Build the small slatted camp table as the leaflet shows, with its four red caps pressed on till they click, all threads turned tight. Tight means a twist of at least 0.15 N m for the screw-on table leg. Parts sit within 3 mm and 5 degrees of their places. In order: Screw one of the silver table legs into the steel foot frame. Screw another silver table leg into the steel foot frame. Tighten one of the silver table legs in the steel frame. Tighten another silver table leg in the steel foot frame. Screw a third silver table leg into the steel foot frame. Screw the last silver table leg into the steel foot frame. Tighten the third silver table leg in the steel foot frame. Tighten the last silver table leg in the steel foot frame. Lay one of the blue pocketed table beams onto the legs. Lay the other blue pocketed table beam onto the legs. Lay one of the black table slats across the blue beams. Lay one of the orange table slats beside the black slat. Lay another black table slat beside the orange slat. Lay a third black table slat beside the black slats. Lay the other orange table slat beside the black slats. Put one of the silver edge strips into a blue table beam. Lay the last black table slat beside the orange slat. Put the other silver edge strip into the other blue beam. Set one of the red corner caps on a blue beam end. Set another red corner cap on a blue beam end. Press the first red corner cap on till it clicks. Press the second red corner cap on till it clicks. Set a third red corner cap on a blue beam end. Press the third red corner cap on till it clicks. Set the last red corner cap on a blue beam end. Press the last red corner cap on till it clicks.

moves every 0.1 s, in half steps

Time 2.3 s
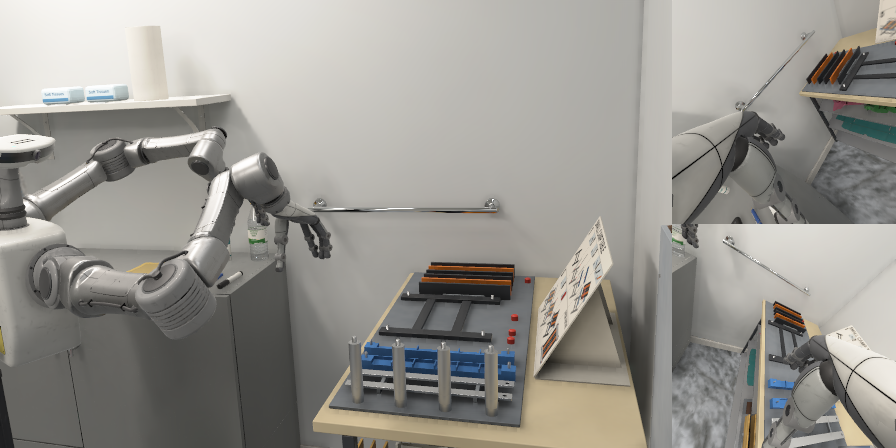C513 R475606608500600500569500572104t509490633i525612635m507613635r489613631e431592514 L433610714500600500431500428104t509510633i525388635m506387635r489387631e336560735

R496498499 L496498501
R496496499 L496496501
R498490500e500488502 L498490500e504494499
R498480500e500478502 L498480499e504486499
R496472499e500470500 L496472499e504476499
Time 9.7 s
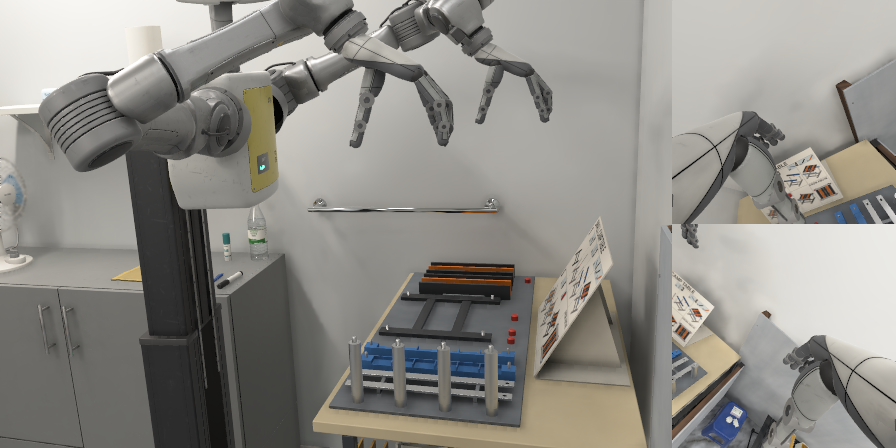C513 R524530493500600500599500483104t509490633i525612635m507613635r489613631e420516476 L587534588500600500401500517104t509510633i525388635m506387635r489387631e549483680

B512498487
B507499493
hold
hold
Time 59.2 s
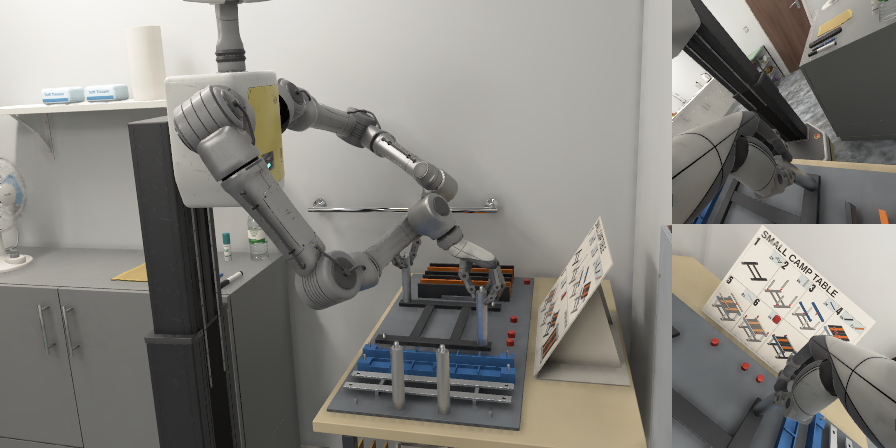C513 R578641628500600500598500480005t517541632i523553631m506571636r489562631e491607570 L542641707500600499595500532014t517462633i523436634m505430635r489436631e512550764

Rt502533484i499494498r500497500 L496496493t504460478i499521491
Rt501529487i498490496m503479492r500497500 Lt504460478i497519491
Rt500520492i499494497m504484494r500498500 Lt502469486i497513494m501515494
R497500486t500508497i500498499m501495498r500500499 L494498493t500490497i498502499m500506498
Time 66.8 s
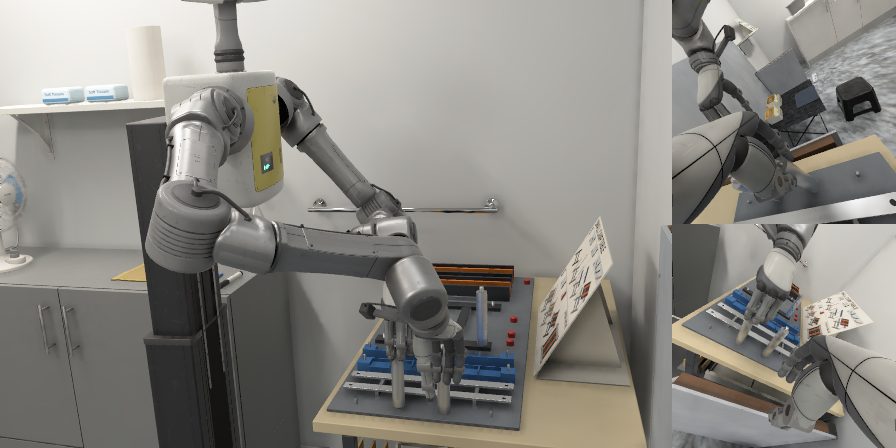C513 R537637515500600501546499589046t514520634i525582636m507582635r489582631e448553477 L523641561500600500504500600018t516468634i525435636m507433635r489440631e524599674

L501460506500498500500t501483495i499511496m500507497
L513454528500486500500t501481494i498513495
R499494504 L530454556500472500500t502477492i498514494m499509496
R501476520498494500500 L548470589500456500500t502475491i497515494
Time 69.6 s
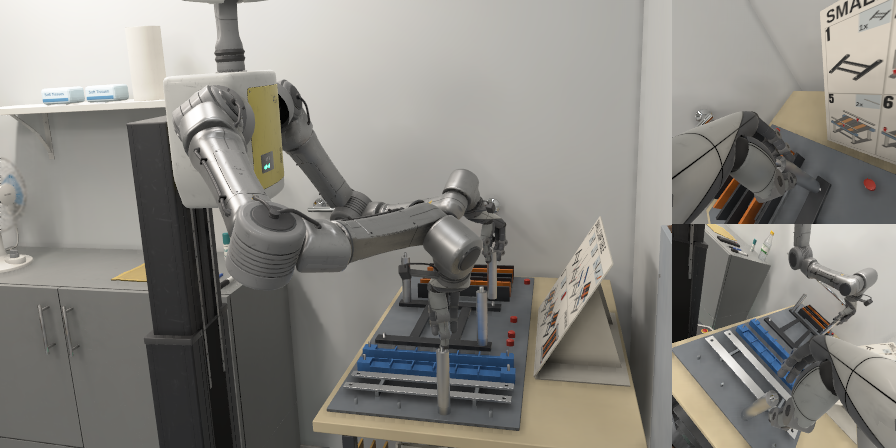C513 R545632555500600500504500600046t513520634i525582636m507582635r489582631e473565487 L598635688500600500427500432015t516467633i526437635m506433635r489440631e506606716

Lt500474490
L498498500t500474490
Lt500474490
Lt500474490m500512495
Lt500474490
Lt500474490
Lt500474490
L498498500t500474490
Lt500474490
Lt500474490
L498498500t499474490
Lt499474490
Lt499474490
R498508500t501504500i500496500m500496500r500496500 Lt499474490
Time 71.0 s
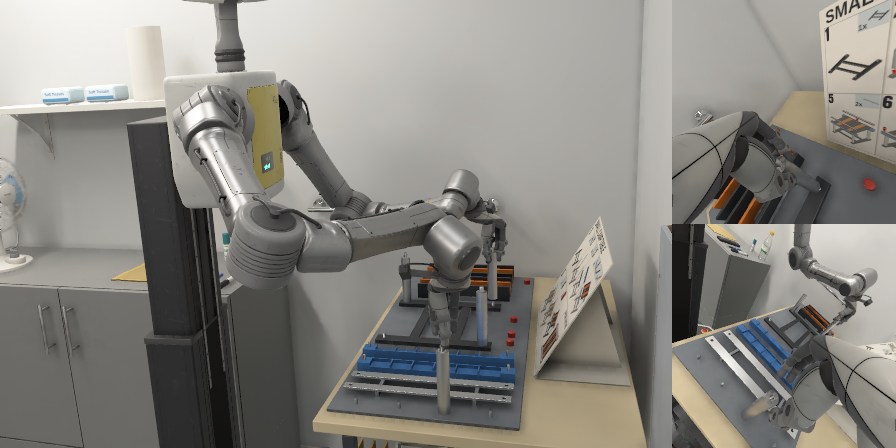C513 R545632555500600500504500600046t513520634i525582636m507582635r489582631e473565487 L599635688500600500427500432015t516467633i526437635m506434635r489440631e506606716

R498526500t501506500i500494500m500495500r500495500 Lt499474490
R496540501t501506500i500494500m500495500r500495500 Lt499474490
R497542503t501505500i500494500m500495500r500495500 Lt499474490
R499536502t501504500i500494500m500495500r500495500 Lt499474490
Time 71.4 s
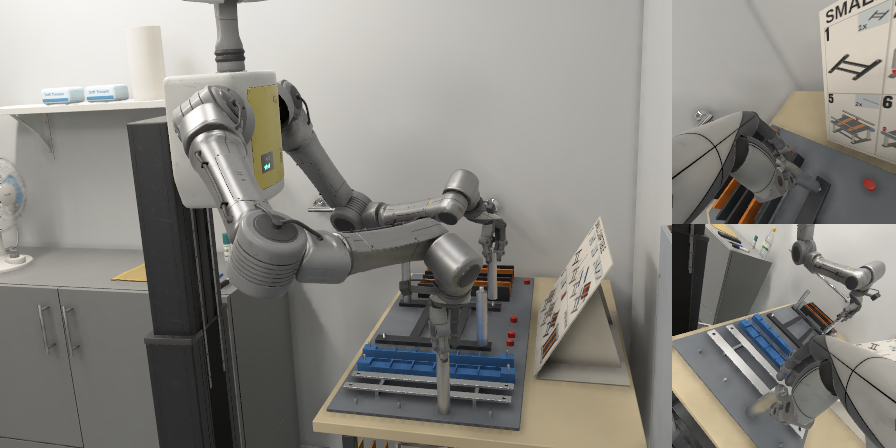C513 R545640555500600500504500600032t515527634i525574636m507575635r489575631e473568489 L599635688500600500427500432015t516467633i526437635m506434635r489440631e506606716

R498528500t501504500i500494500m500495500r500495500 Lt499474490
R496518501t501505500i500494500m500495500r500495500 Lt499474490
Rt501505500i500494500m500495500r500495500 Lt498474490
Rt501505500i500494500m500495500r500495500 Lt498474490
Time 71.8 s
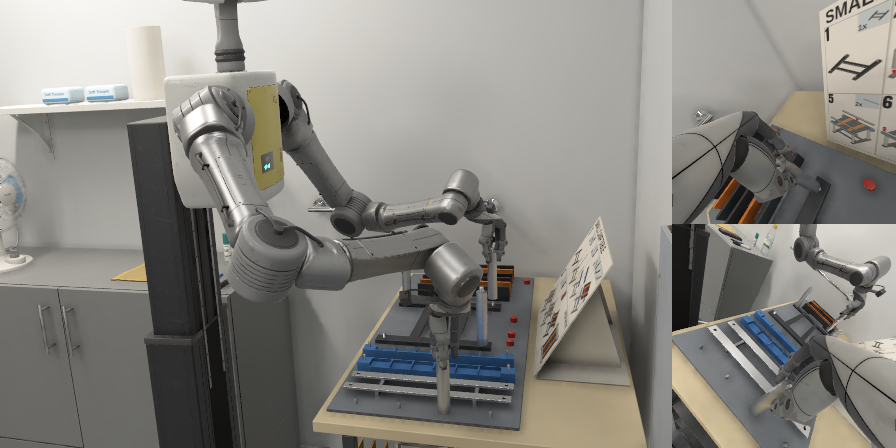C513 R545644555500600500504500600020t515531635i525567636m507569635r489569631e472571490 L599635688500600500427500432015t516467633i526437635m506434635r489440631e506606716

R498498500t500500499m500495500r500495500 Lt498474490
Rt500502499i500497499m500499499r500494500 Lt498474490
Rt501514496i499493497m500498498r500494500 Lt498474490
Rt503527491i498488495m500495497 L498498500t498474490
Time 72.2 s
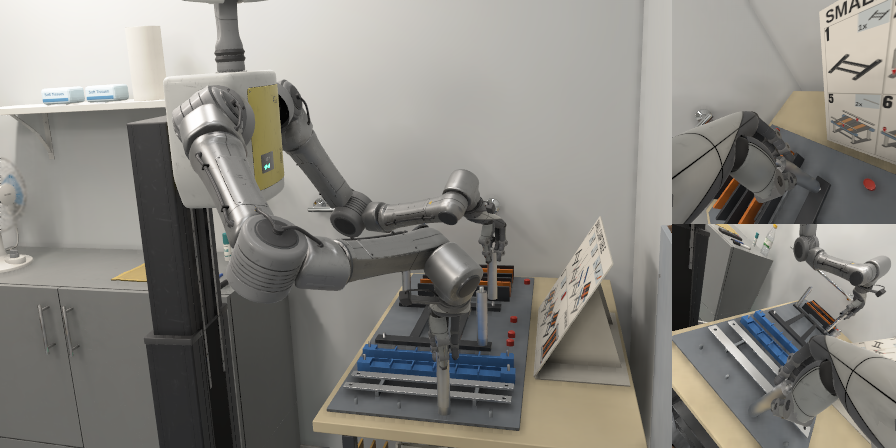C513 R545644555500600500504500600018t516532634i525565635m507568635r489562632e472571490 L599635688500600500427500432015t516467633i526437635m506434635r489440631e506606716

Rt504533487i497483493m499492497 Lt498474490m501512494
R499496502t503530488i497482493m499491497 Lt498474490
R499492502t503529489 Lt498474490
R498486500t503528489m500490496 Lt498474490m499511495
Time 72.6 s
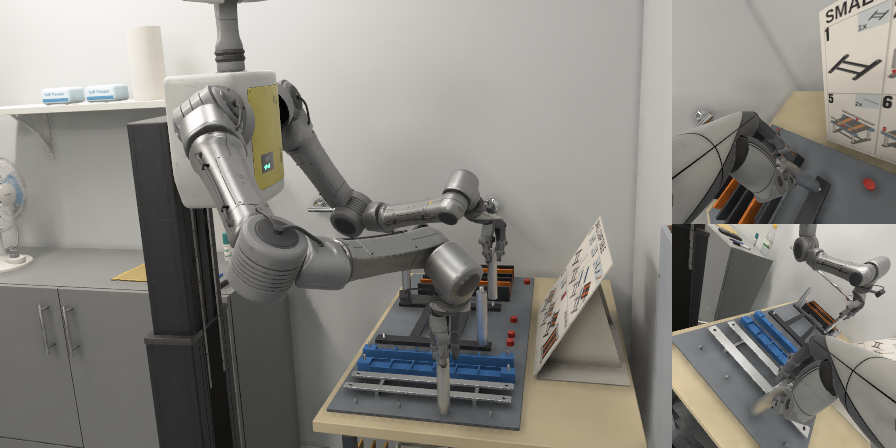C513 R545643555500600500504500600015t516535634i526565636m506568635r489561631e472570490 L599635688500600500427500432016t516467634i526437635m507434635r489440631e506606716

R498476500t503528489e506484492 Lt498474490
R498466500t503528489 Lt498474490
R495456514t502528489 Lt498474490
R489450538t502528489 Lt498474490
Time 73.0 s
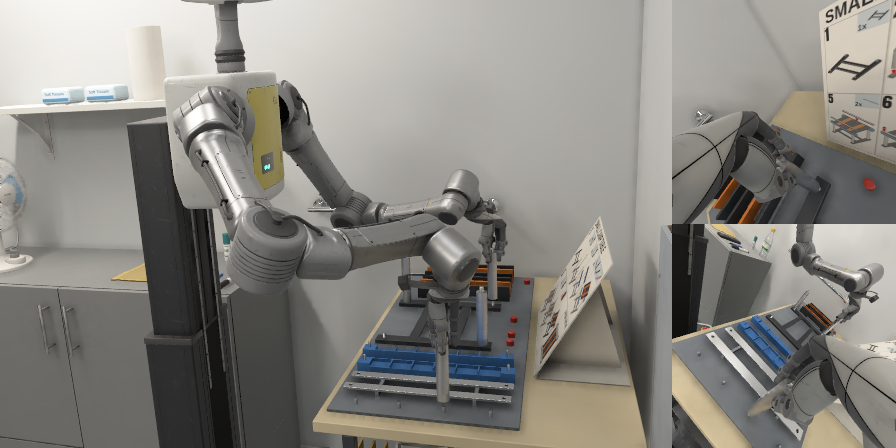C513 R544636556500600500504500600015t516535634i526565636m506568635r489561631e473567488 L599635688500600500427500432016t516467633i526437635m506434635r489440631e506606716

R480460569t502528489 Lt497474490
R472478597t502528489 Lt497474490
R468492615t502528489 Lt497474490
R468494621502500500500t502528489 Lt497474490
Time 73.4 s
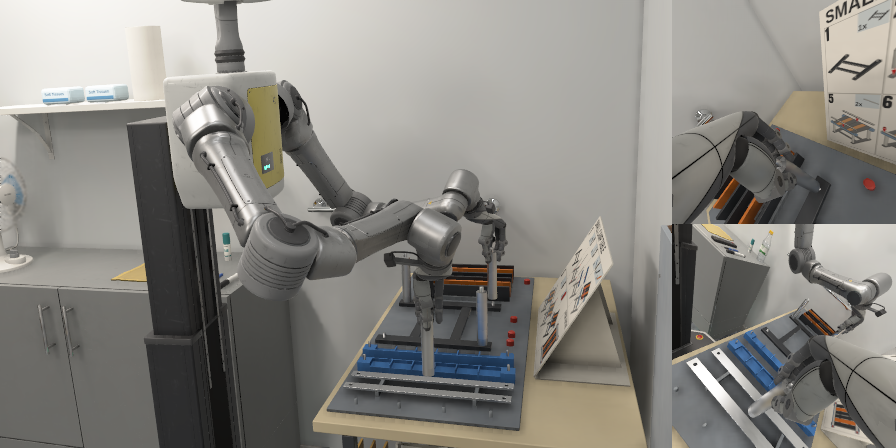C513 R539632576500600499504501600015t516535634i526565636m506568635r489561631e476570492 L598635688500600500427500432016t516467633i526437635m506434635r489440631e506606716

R467494619t502528489 Lt497474490
R465494620t502528489 Lt497474490
R467496617t502528489 Lt497474490
R467496619t502528489i497481493 Lt497474490
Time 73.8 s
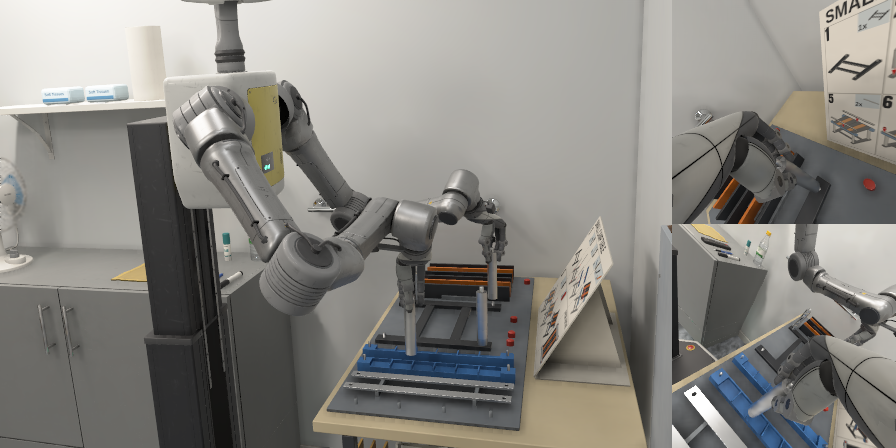C513 R533631601500600500504500600015t516535634i526565636m506568635r489561631e483581503 L599635688500600500427500432016t516467633i526437635m506434635r489440631e506606716

R467494619t502528489 Lt497474490
R465494620t502528489 Lt497474490
R465494618t502528489 Lt497474490m500512494
R467496617t502528489 Lt497474490
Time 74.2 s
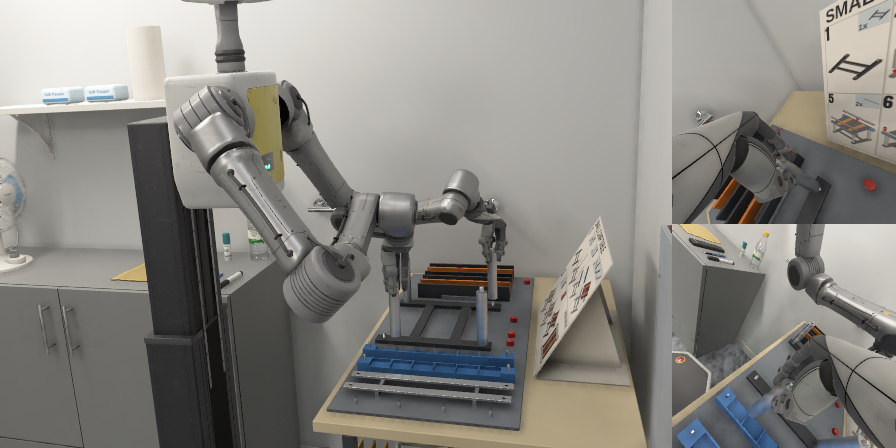C513 R526630626500600500504500600015t516535634i527564636m506568635r489561631e490592520 L599635688500600500427500432016t516467634i526437635m507434635r489440631e506606716

R469498608t502528489e519544594 Lt497474490
R472504589t502528489 Lt497474490m500511495
R480512561t502528489 Lt497474490
R490522533t502528489 Lt497474490
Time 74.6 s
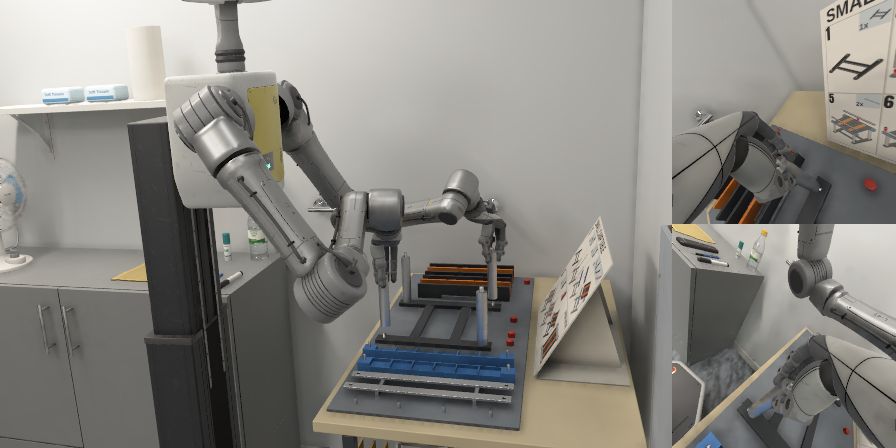C513 R522632643500600500504500600015t516535634i527564636m506568635r489561631e493599537 L599635688500600500427500432016t516467634i526437635m507434635r489440631e506606716

R493522512t502528489 Lt497474490m499511495
R496512501t502528489 Lt497474490
Rt502528489 Lt497474490
Rt502528489 Lt497474490
Rt502528489 Lt497474490
Rt502528489 Lt497474490
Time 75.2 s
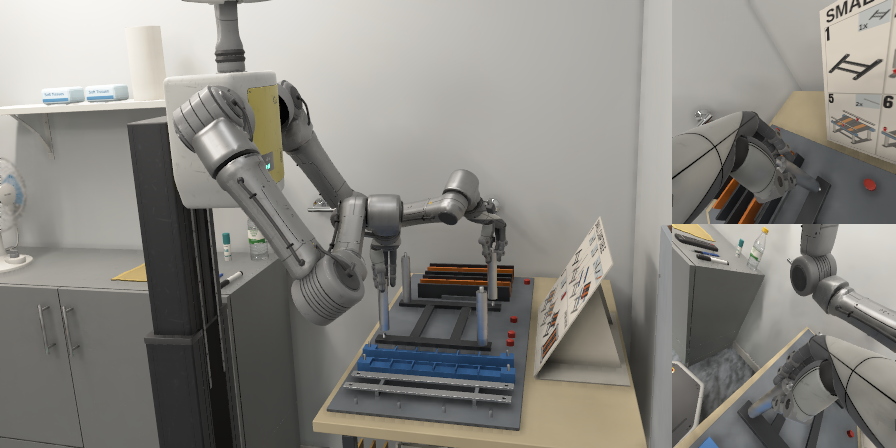C513 R521635644500600500504500600015t516535634i527564636m506568635r489561631e492601539 L599635688500600500427500432016t516467633i526437635m507434635r489440631e506606716

Rt502528489 Lt497474490
Rt502528489i495482492 Lt497474490
Rt502528489 Lt497474490
Rt502528489 Lt496474490
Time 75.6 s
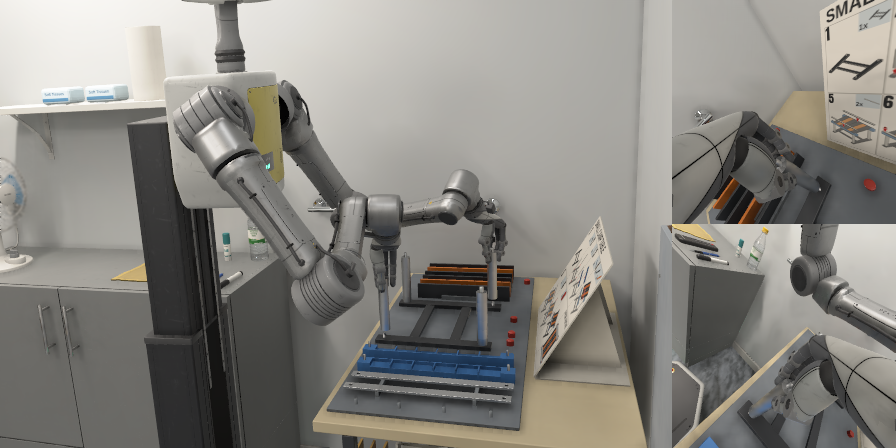C513 R521635644500600500504500600015t516535634i524565636m506568635r489561631e492601539 L599635688500600500427500432016t516467633i526437635m507434635r489440631e506606716

Rt502528489 Lt496474490
R497498497t501528489 Lt496474490
R497498495t501528489 Lt496474490
Rt501528489 Lt496474490
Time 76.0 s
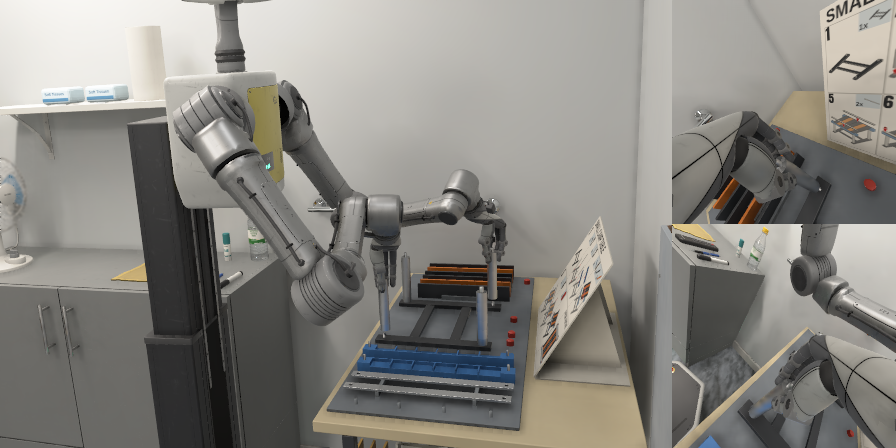C513 R521635643500600500504500600016t516535634i524565636m506568635r489561631e492600538 L599635688500600500427500432016t516467633i526437635m507434635r489440631e506606716

Rt501528489 Lt496474490m500512495
Rt501528489 Lt496474490
Rt501528489 Lt496474490
R496500501t501528489 L497498497t496474490m499511495
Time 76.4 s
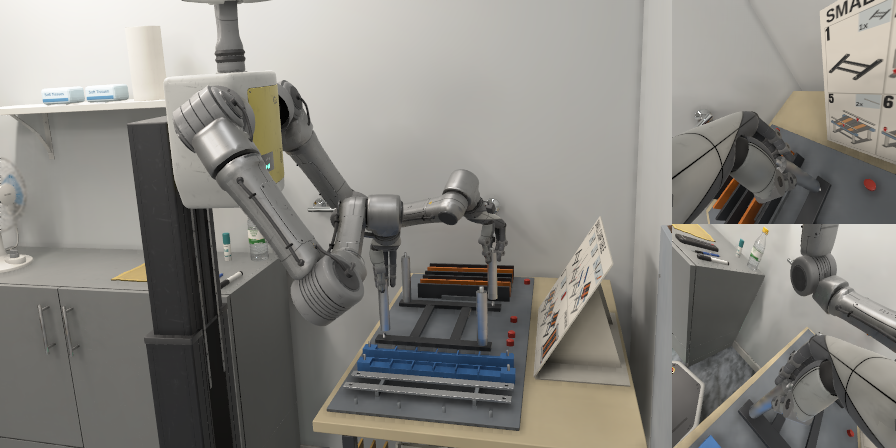C513 R521635643500600500504500600016t516535634i524565636m506568635r489561631e492600538 L599635688500600500427500432016t516467633i526437635m508434635r489440631e506606716

R494504501t500528489 L499500494t496474490
R494504501t500527489 L498502492t496474490
R494504499t500527489 L498500492t496474491m499512495
R494502499t500527489 L499500494t496474491
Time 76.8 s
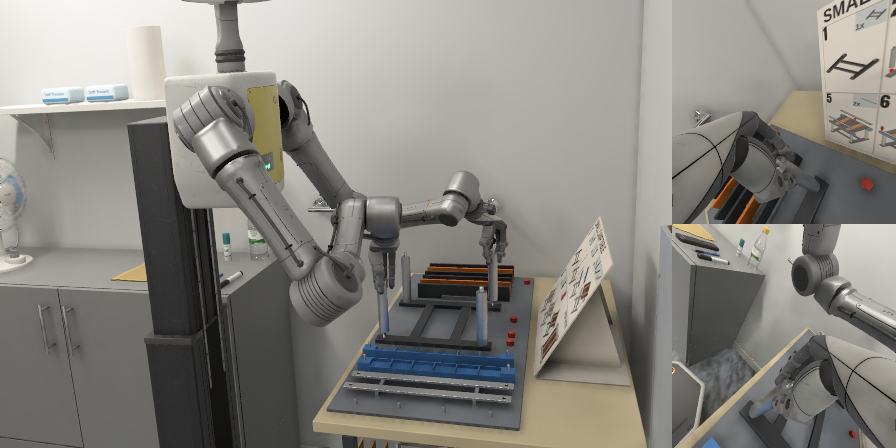C513 R520636644500600500504500600016t516534634i524565636m506568635r489561631e491601538 L599636687500600500427500432016t516467634i526437635m507434635r489440631e506606715

R496502499t500527489 L497500497t496474491
R498504499t500527490 L498504499t496474490i497515494
R498508499t499527490 L498508499t496474490
R498510499t499527490 L498510499t496474490
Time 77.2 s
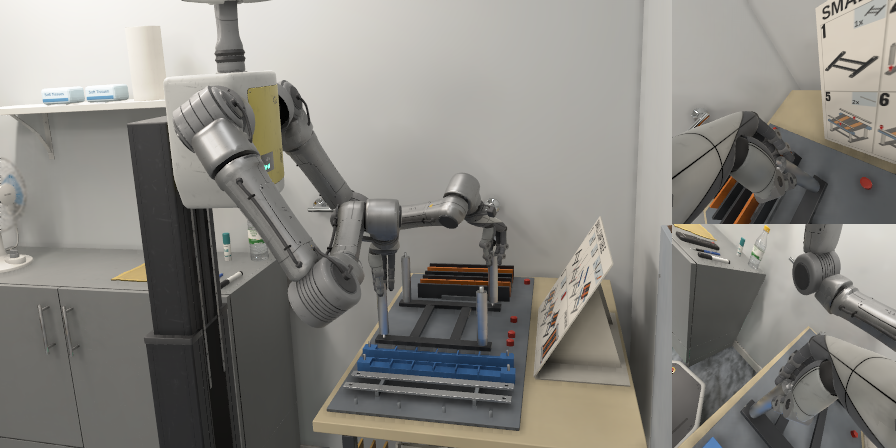C513 R520638644500600500504500600016t516534634i524565636m506567635r489561631e491601538 L599637687500600500427500432016t516467634i526437635m506434635r489440631e506607715

R498510499t499528490 L498508499t496474490
R498506500t499528490 L498506499t496474490
R498504499t499528489 Lt496474490m500512494
Rt499530488i499483493 Lt496474490
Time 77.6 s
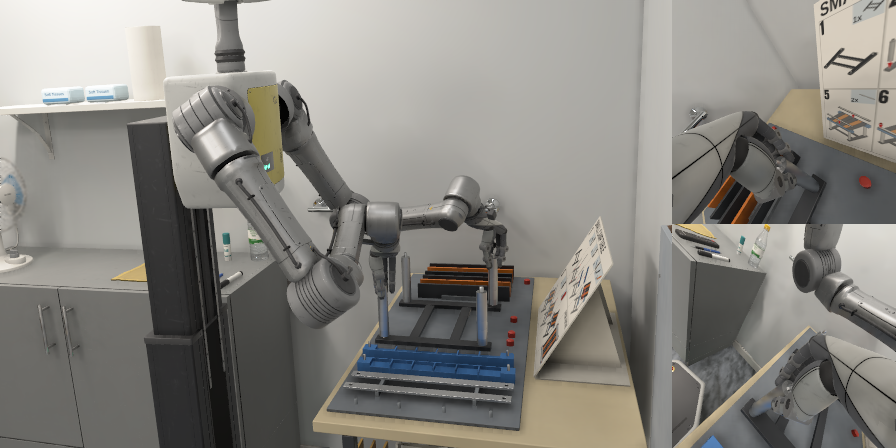C513 R521639644500600500504500600016t516533634i524564635m506567635r489561631e490602538 L599639687500600500427500432016t516467633i526437635m506434635r489440631e505607714

Rt499529488 Lt496474490
Rt499529488 Lt496474490m500511495
Rt499529488 Lt496474490
R494502501t499522492i498488495m500493497 L498500499t496480493i497511495m500508496
Rt499508498i499496499m500498499 Lt498493498i499504499m500503499
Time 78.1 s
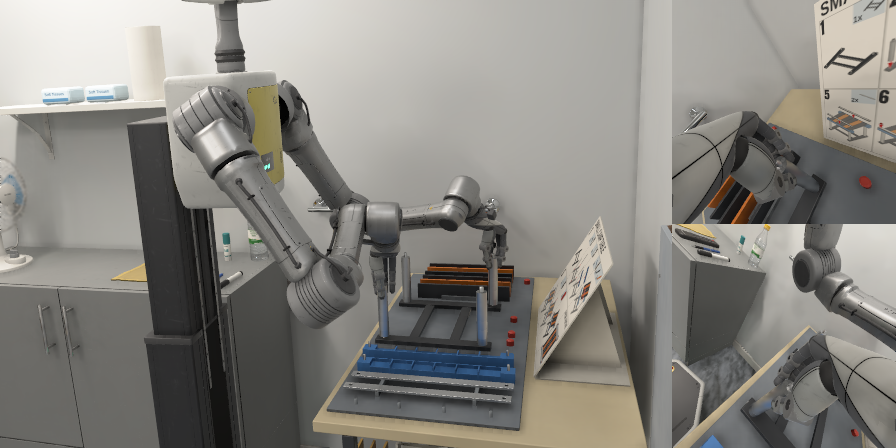C513 R521639644500600500504500600016t516533634i526563635m506567635r489561631e490602538 L599639687500600500427500432016t516468633i525437635m507434635r489440631e505607714

R494504501t500500501i500501500m500501500 L498502499t500501500i501500500m499500500
Rt500499500r500501500 Li501500500r500499500
Ri500501500m500501500r500502500 Li500499500m500499500r500498500
Ri500502500m500501500 Lt500501500i499499500r500498500
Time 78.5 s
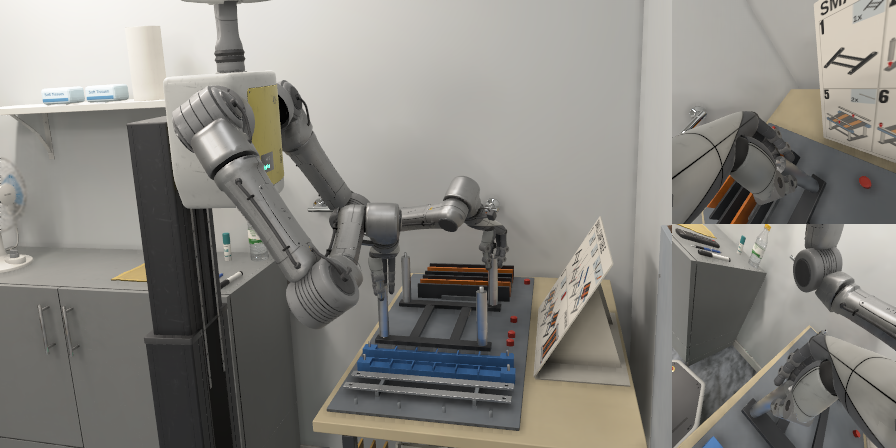C513 R520640644500600500504500600020t515530634i525564635m506568635r489562631e490602539 L599639687500600500427500432020t515470634i526436635m506432635r489439631e505607714

R496498499t500499499i500504500m500503500r500504500 L496500501t500502500i499497500m501497500r500496500
R485494497t499495499i500509500m500508500r500508500 L491496506t499506500i500490500m500493500r500492500
R472490496t499493500i500510501m500508501r500511500 L486494510t499507500i500486500m500490500r500489500
R461492493t499495500r500512500 L480494509t499504500i499489500m500494500r500488500
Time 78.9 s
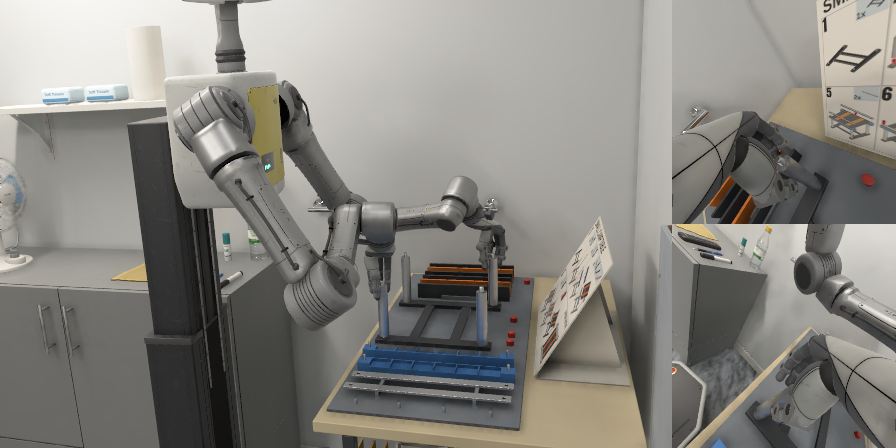C513 R517639643500600500504500600034t514525634i525574635m506576635r489571631e489603538 L597639688500600500427500432036t514476634i526424635m507424635r489429631e504607715

R462498487m501501500 L476496504i499496500
R478500479 L479498491i500501500
R502498475t500501501i499501500 L488498476i500502500e504500491
R530498480 L509500463
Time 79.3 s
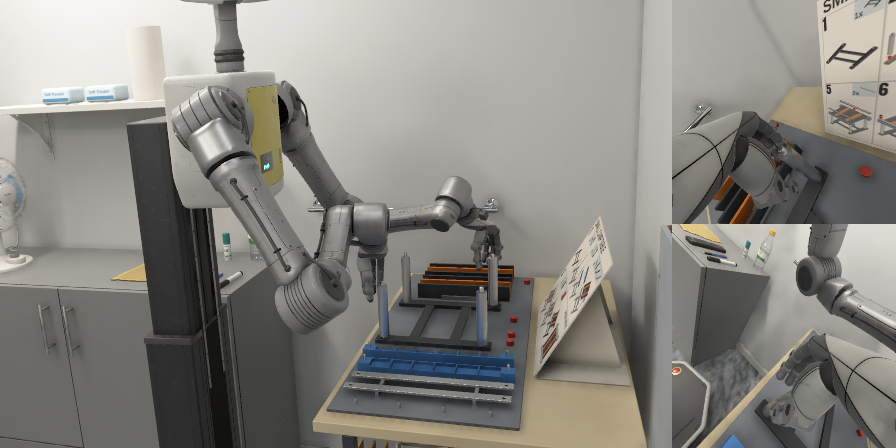C513 R514638640500600501504499600036t514524634i525576636m507576635r489583632e485603534 L594639687501600500427501432040t514476634i525418636m507423635r489423631e502608716

R552500487r500496499 L528500454t500499501
R562500491r499493499 L539500449i500507499
R558500494 L538500454i500504500
R516500508m498494499r500499500 L519498493i500501500m500506499
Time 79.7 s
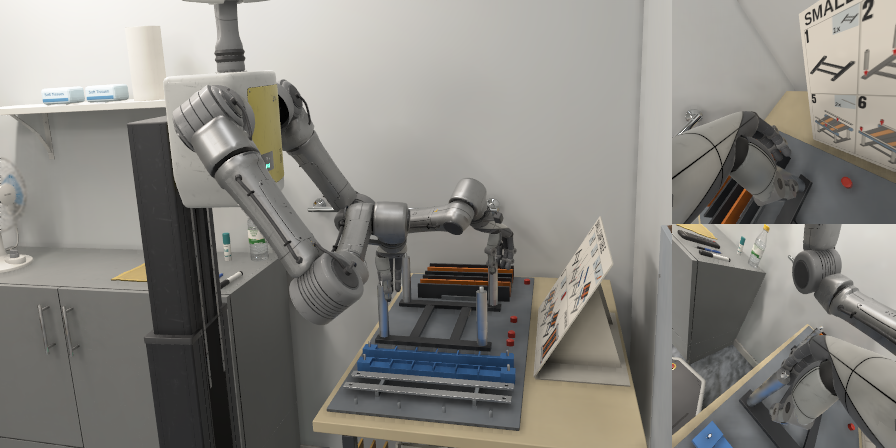C513 R524639640500600501504499600039t514525635i526582636m507577635r489577631e492599535 L601639679500600500427500432036t514475634i525424635m507422635r488418632e509607708

R466500521500502498500i499493499m499499500 L493496537i500499500m500501500r501505499
R432498519i500493498r500501500 L463496558i500499500r500503499e467504549
R427498505 L448494548r500501500e461506544
R459498485i500500499 L459496516
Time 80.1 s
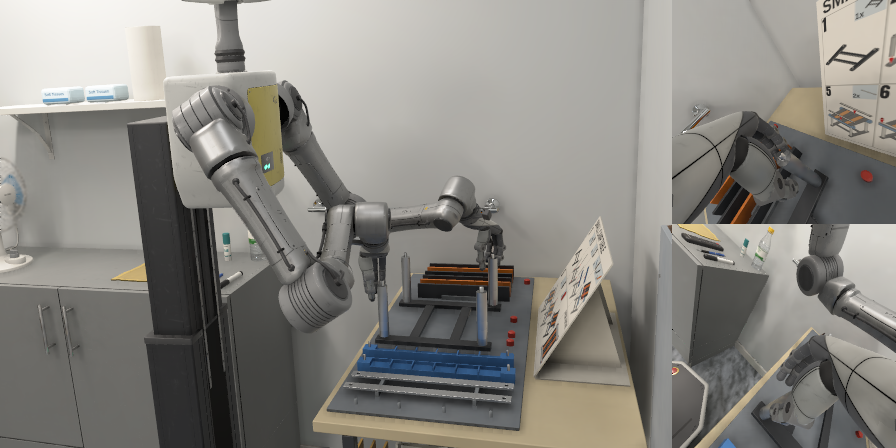C513 R513639642501600500505500600034t514525635i525574634m506576635r489577631e487603536 L595639688501600500426500432036t514475635i525423635m507424635r489423631e503607716

R498500474i500502501 L484498483r500499500
R532500478 L511502460
R554502485 L531502451
R562500493r500492499 L539500449i500508499
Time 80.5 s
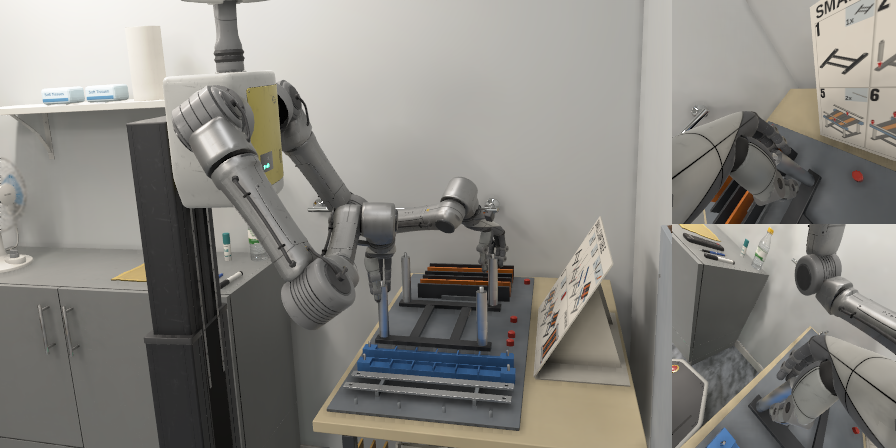C513 R520639640500600501504499600039t514525635i525577636m507583637r489579631e488601534 L598639683500600500427500432039t514475635i525422635m506418636r489423631e505608712

R559500496 L539500456
R514500509m500493499r500499500 L517496494i500501500m500506499r500502500
R466500521i498493499m500498500r500501500 L493496537i500499501m500501500r501505500
R432498519i499494499m501500500 L464496556i500499500r500503500e469502549
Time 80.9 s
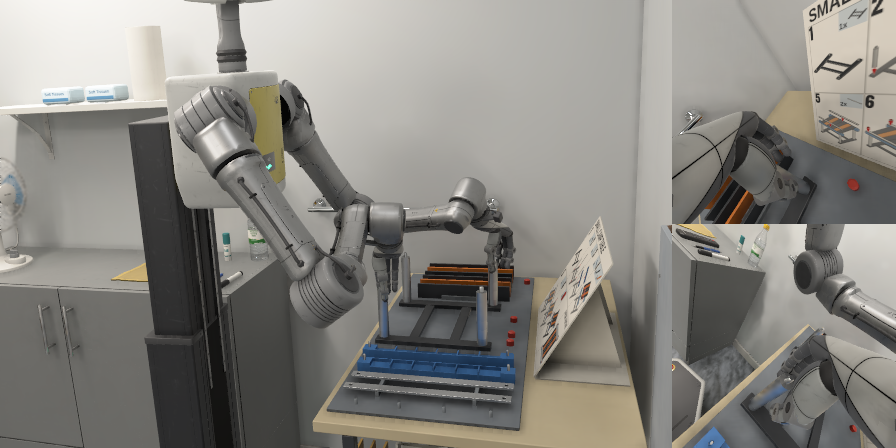C513 R522639641500600500505500600036t514525635i525578636m506575635r489576631e491600536 L601639682500600500427500432035t514475635i525424635m507424635r489422631e508607711

R429496505i500496499m500501500 L450496547i500499500r500501500
R459500485i501500500 L461498516
R498500474 L482500484r500499500
R532500478e512488489 L511500460
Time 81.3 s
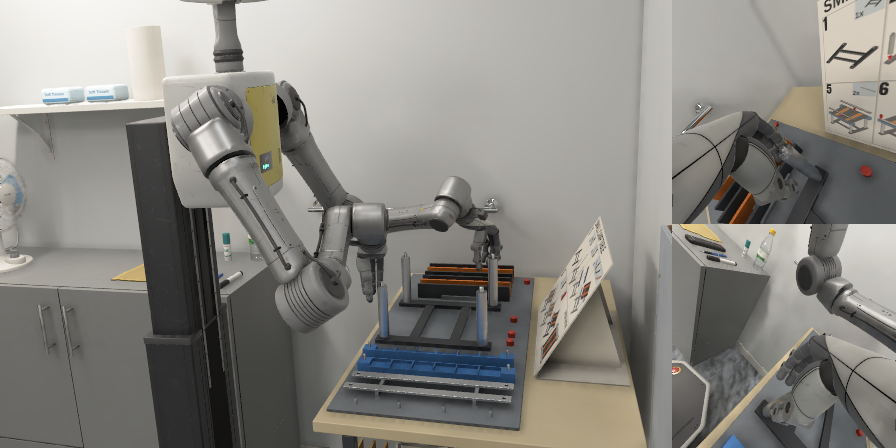C513 R514639640501600501504499600035t514525635i525576635m506576635r489582632e486602534 L594639687501600500427501432039t514475635i525418636m507424635r489423631e502608716

R554500485i500501500 L531500451i500505500
R562500493r499492499 L539500449i500508499
R559500496m499494499 L538500454
R514500509m499493499r500499500 L517498494i500500499m500506499
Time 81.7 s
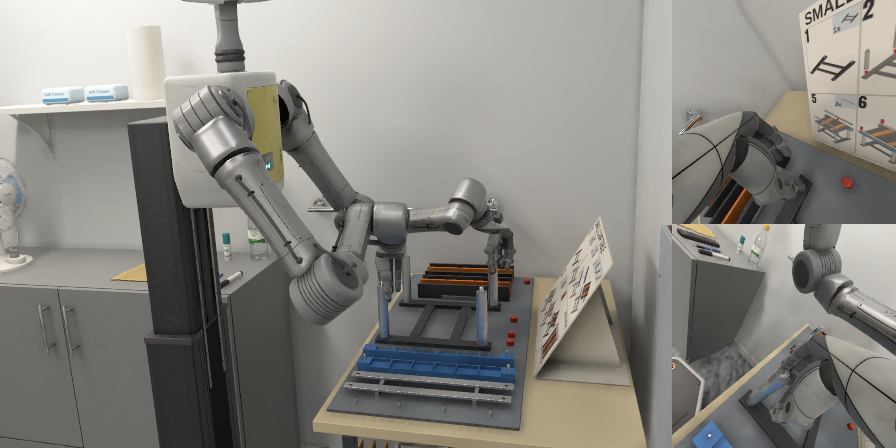C513 R524639640500600501504499600039t514525635i527582636m506578636r489576631e492599535 L601639679500600500427500432036t514475635i525425635m507422636r488418632e509607708

R466500521i498493499m500498499r500501500 L493496537i500499500m500501499r501505499
R432498519i499493500m500501500 L465496558r500503499e469502549
R429496505i499496500m500501500 L450494547m500499500r500501500e463504544
R459500485i499500500 L459496516
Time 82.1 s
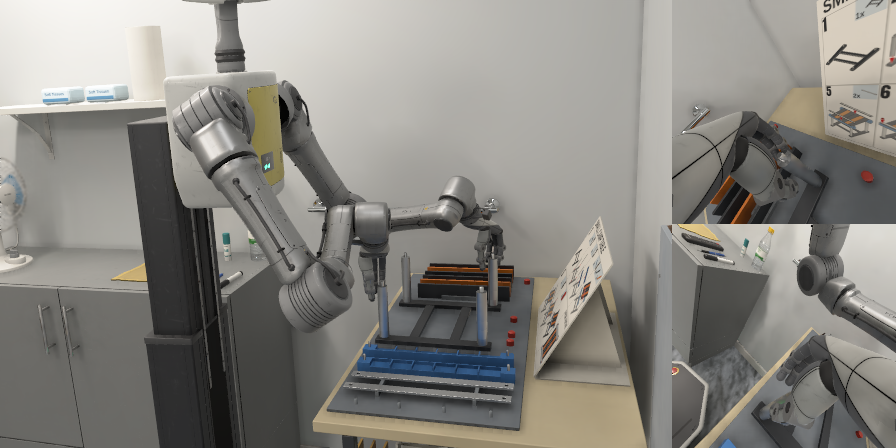C513 R513639642501600500505500600034t514525635i524575636m506577635r489577631e487603536 L595639689501600500426500432036t514475635i525424635m507423635r489423631e503607716

R498500474i500502500 L481500482
R532500478 L511502460
R554500485 L531502451
R564500493r499492499 L541500447i500508499
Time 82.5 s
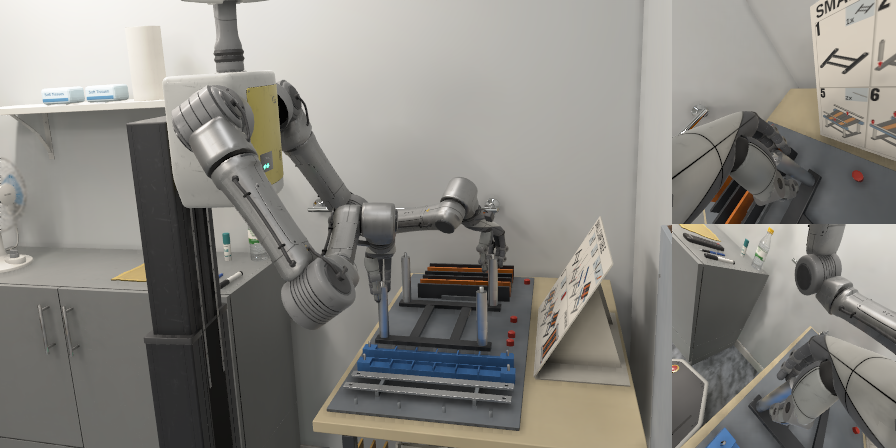C513 R520639640500600501504499600039t514525635i525577636m507583637r489579631e488601534 L598639683500600500427500432039t514475635i525423635m506418636r489423631e505608712

R559502496m499494499 L538500454
R514500509m500493499r500499500 L517498494i500501500m500506499
R464498521i499493499m500499500r500501500 L493496537i500499501m500502500
R432498519i500494499 L464496556m499500500r500503499e469502549
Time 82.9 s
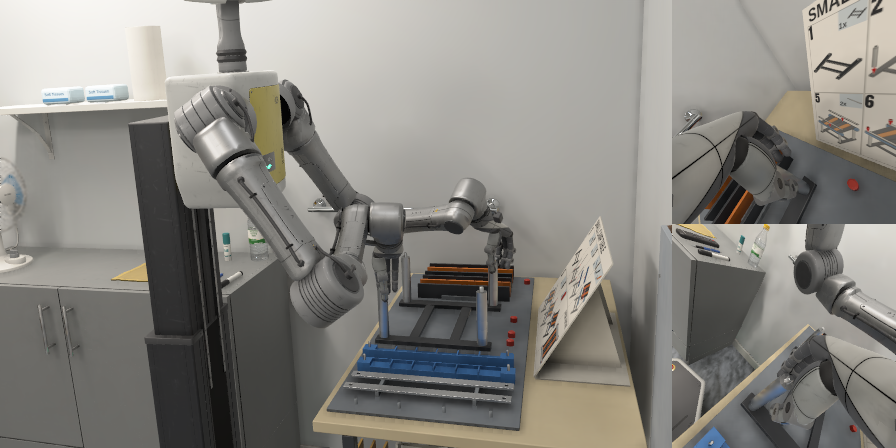C513 R522639641500600500505500600036t514525635i525579636m506576635r488576631e491600536 L601640682500600500427500432035t514475635i525424635m507424635r489423631e508607711

R429498505i500496499 L450494547i500499500m500499500r500501500
R459500485i500499500 L459496516
R498500474i500501501 L482500484r500499500
R532500478 L511502460
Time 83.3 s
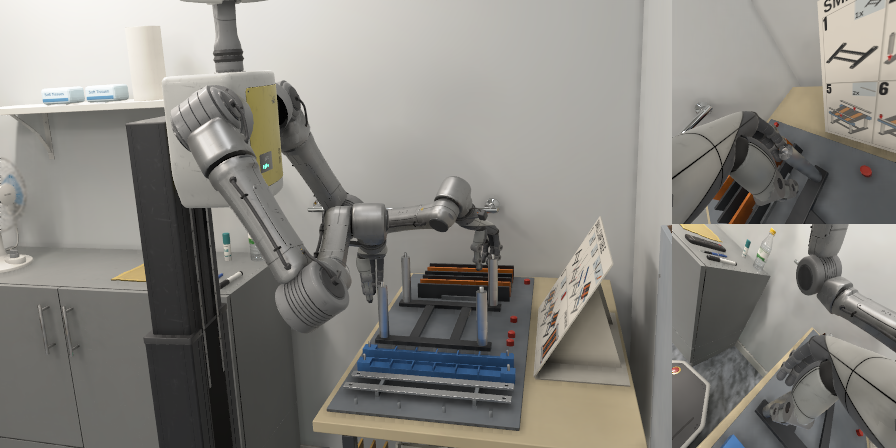C513 R513639641501600501504499600035t514525635i525576635m506576635r489580632e486602534 L594639687501600500427500432038t514475635i525419636m507423635r489423631e502608716

R554500485i500501500 L531500451i500505499
R564500493r500492499 L541500449i500508499
R557500496 L539500456m501506499
R514498509m499493498r500499500e509504520 L517498494i500501500m500506499
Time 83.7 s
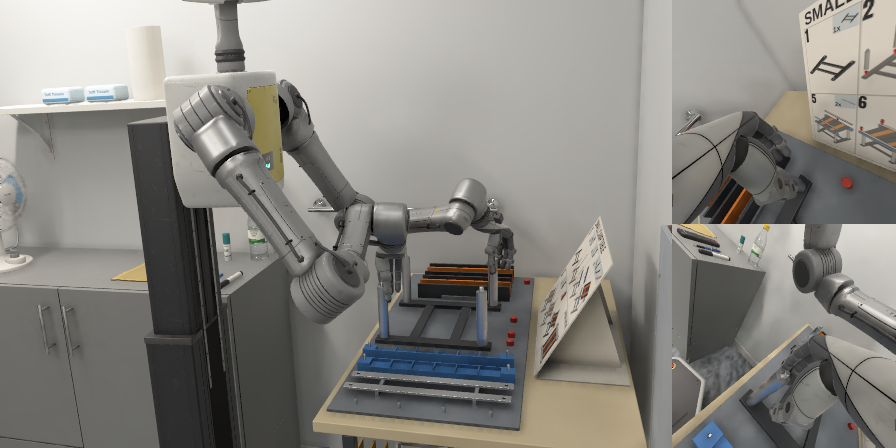C513 R525639640500600500504500600038t514525635i526582636m506577636r489576631e492598534 L602639679500600500427500432035t514475635i525425635m507423635r488420631e509607708

R466498523i498493499m500498500r500501500 L491496537i500499501m500501500r501505500
R432498519i499493499m501500500 L462496557r500503500e467502549
R429498505m500501500 L450494547i500499500r500501500
R459500485i501500500m500501500 L461498516
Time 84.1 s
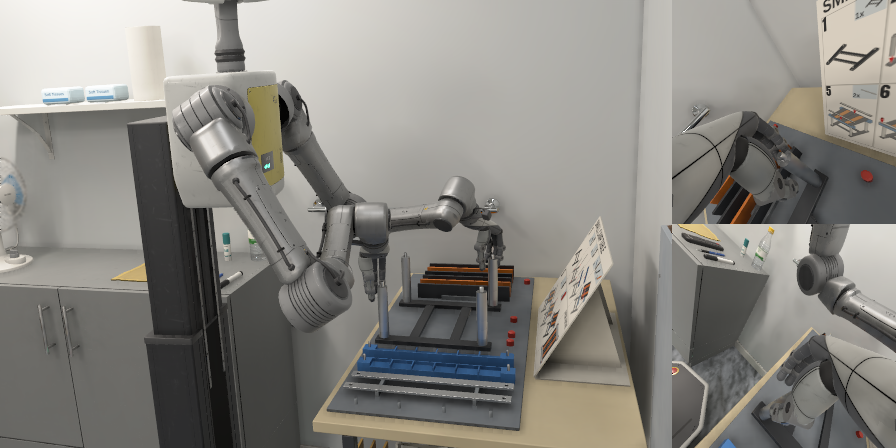C513 R513639642501600500505500600034t514525635i524575635m507576635r489577631e487603536 L595639688501600500426500432036t514475635i525423636m507424635r489424631e503607716

R498500474i500502500 L483500481r500499500
R534500477i500502500 L511500460
R554500485r500497500 L531500451i500505499
R562500493r499492499 L539500449i500508499
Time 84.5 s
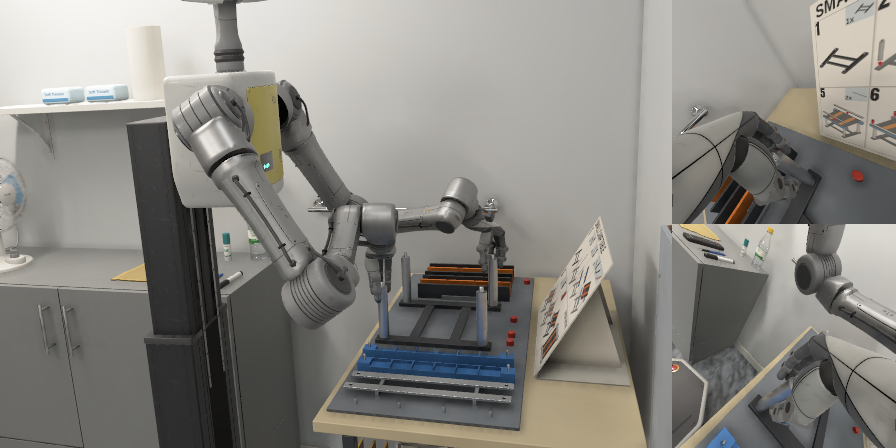C513 R520639640500600501504499600039t514525635i525577635m507583637r489578631e489600534 L598639683500600500427500432039t514475635i525423635m506418636r489423631e505608712

R557500496m499493498 L538500454
R514500509m499493499r500499500 L517498494i500500501m500506499
R466500521i499493500m500498500r500501500 L493496537m500501500r501505499e492496533
R432498519i500493499m500501500 L465496558i500499500r500503499
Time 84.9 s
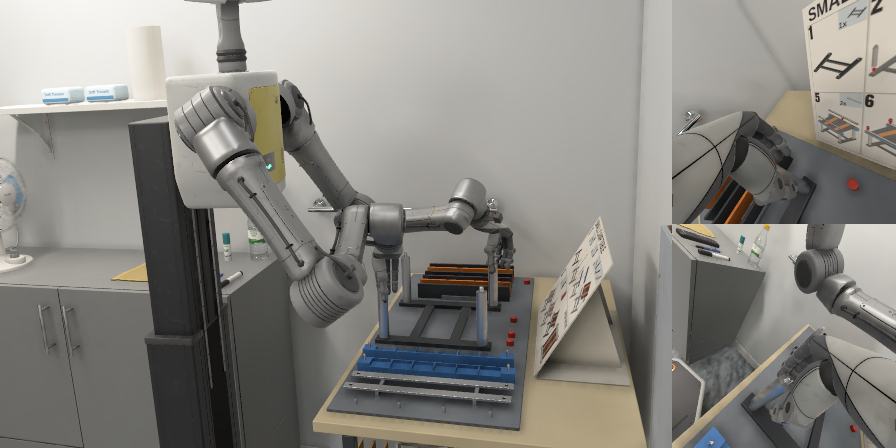C513 R520639642500600500505500600035t514525635i525577636m506576635r489577631e491600536 L601639684500600500427500432035t514475635i525423636m507424635r489423631e508607711

R429496505i500496500m500501500 L450494547r500501500
R459498485i500500499 L458498514
R498500474i500502500 L481498482
R532502478 L511500460
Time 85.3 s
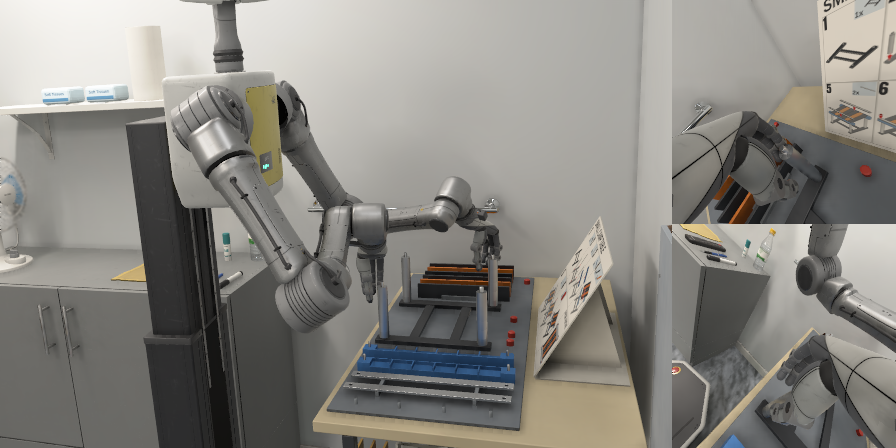C513 R514639640501600501504499600035t514525635i525576635m506577635r489582632e486602534 L594639687501600500427501432039t514475635i524417636m507424635r489423631e501608716

R554502485 L531502451
R564500493r500492499 L541500449i500508499
R559500496m499494499r500496500 L537500456i500505500
R519498510m500493499r500499500 L511496503i500501500m500506498e510492508
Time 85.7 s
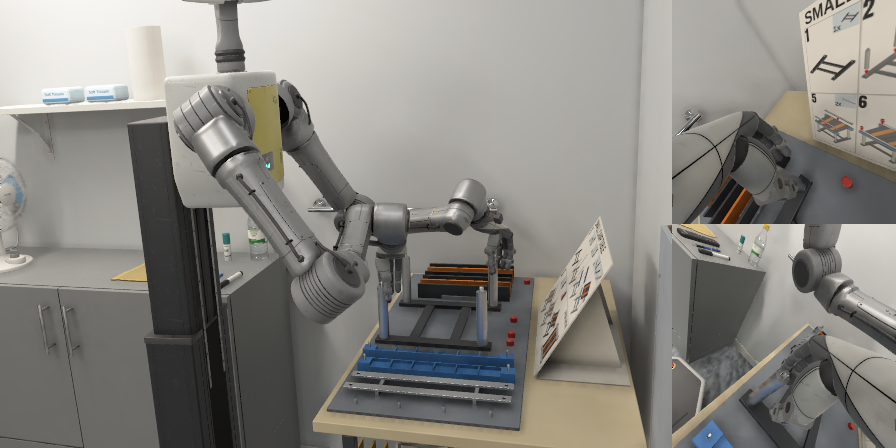C513 R525639640500600500504500600038t514525635i526582636m506577635r489576631e492598534 L602640679500600500427500432035t514475635i525425635m507423636r488419632e508607708

R477498524i498493500m500498500r500501500 L483496549i500499500m500501499e480496546
R465498525i499494500m500501500r500501500 L474496554r500504499
Rm500501500 Lr500501500
Ri500500499
